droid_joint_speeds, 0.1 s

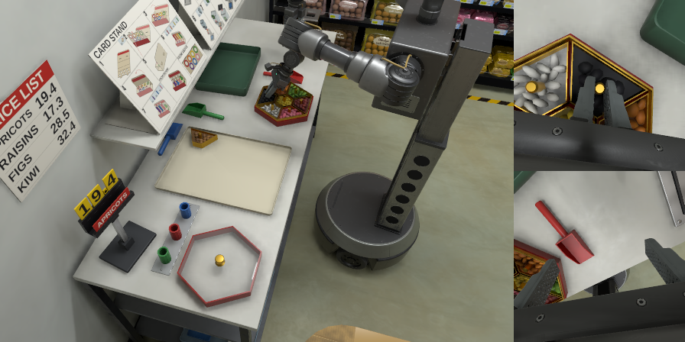R joints 111 25 -115 85 -75 20 159, 589 -241 203, 0 0 -100, -17 -98 0, 110. L joints 97 -9 -127 85 -69 -14 35, 584 59 58, 43 24 -87, 48 -87 0, 13. Torso joints 752. Base. Camera 69 1313 1186, 26 -57 -78, -91 -41 -1

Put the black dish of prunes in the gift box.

[0.00, -0.01, 0.00, -0.01, 0.00, 0.00, -0.01, 0.00, -0.02, -0.01, -0.01, -0.02, 0.01, -0.01, -0.01, 1.00, 0.000, 0.000, 0.000, 0.00]
